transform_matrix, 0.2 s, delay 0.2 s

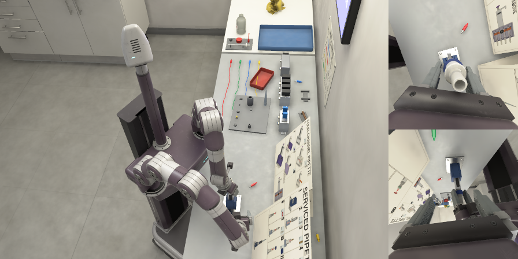R 418 -56 226, -48 58 -66, -77 -64 -1, 94. L 302 55 165, -2 34 -94, 100 8 1, 55. Base. Camera 866 -647 1707, -47 44 -76, 76 64 -10
right matrix: 0.429 -0.767 -0.477 0.418 -0.501 -0.642 0.581 -0.056 -0.752 -0.010 -0.660 0.226; gripper: 0.094
left matrix: -0.082 0.996 -0.024 0.302 0.936 0.085 0.342 0.055 0.343 0.005 -0.939 0.165; gripper: 0.055
base: 0.000 0.000 0.000

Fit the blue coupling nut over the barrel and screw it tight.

right matrix: 0.430 -0.766 -0.477 0.418 -0.502 -0.642 0.579 -0.056 -0.751 -0.009 -0.660 0.226
left matrix: -0.796 0.534 -0.285 0.308 0.501 0.846 0.184 0.058 0.339 0.003 -0.941 0.165
